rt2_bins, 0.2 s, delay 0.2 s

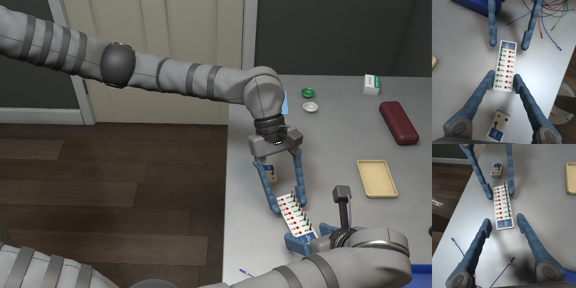R 670 -136 30, -6 67 -74, 100 9 0, 62. L 661 -37 24, 12 -55 -82, -99 -9 -9, 44. Camera 387 -575 779, 15 70 -70, 98 -22 -1

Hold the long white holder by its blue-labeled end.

0 128 128 128 128 128 126 209 128 128 128 128 128 128 127
